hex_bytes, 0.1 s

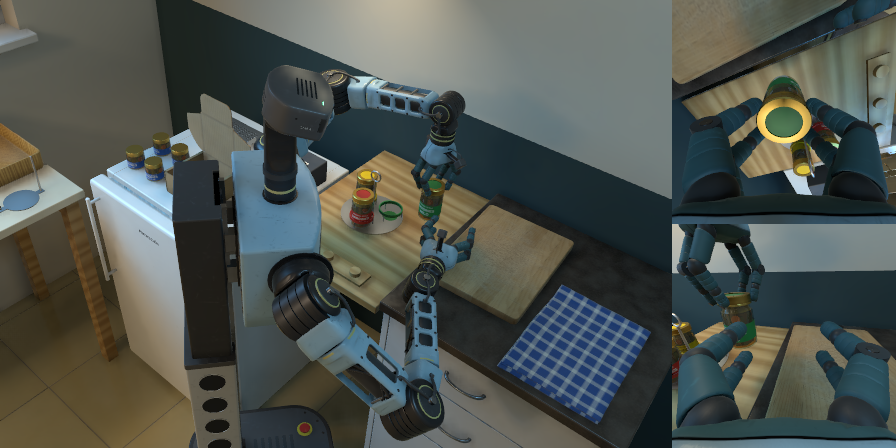R 331 995 1177, 44 0 90, 90 0 -44, 76, tips 19 -46 131, 19 46 131, -19 46 131, -19 -46 131. L 298 959 1317, 0 100 -1, -87 0 -49, 43, tips 19 30 130, 19 -30 131, -19 -28 131, -19 29 131. Base. Camera 1158, 3 64 77, 100 -5 0

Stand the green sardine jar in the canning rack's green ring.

8008008008008008005288008008008008008008008008008008008006DF7BD85C8058045D4BEF800800800800800800800800800800800800800800800
